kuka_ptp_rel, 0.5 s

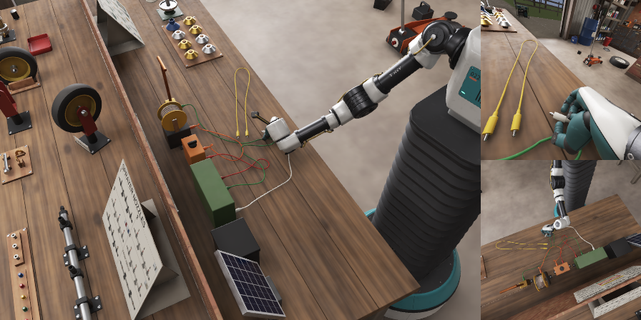R joints 26 22 41 -20 -85 152, 380 -585 -4, 20 -36 -91, -88 -47 0, 10, tips 17 29 106, 18 65 107, 6 43 74, -10 40 66, -21 39 59. Torso joints 453. Base. Camera 1115 374 1313, -33 -54 -78, -81 58 -5

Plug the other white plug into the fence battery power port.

PTP_REL {A1 0.04, A2 0.01, A3 -0.10, A4 0.01, A5 0.06, A6 -0.01}
GRIP(3.3)
SET_thumb({thumb_x 0.0, thumb_y 4.9, thumb_z 0.3})
SET_index({index_x 0.5, index_y -7.1, index_z 0.0})
